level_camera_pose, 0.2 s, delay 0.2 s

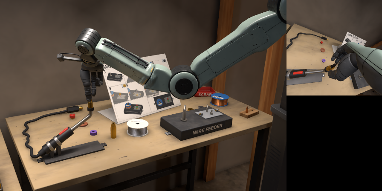R -199 438 1184, 0 100 0, -3 0 100, 40, tips 19 26 149, 31 85 150, 8 85 150, -13 48 79. Base. Camera 675, 1 35 94, 100 -2 0
R450610546500600500497500600040t500500500i500500500m500500500r500500500 B500500500

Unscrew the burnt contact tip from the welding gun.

R450610546500600500500500600029t500506500i499496500m500494500r500501500
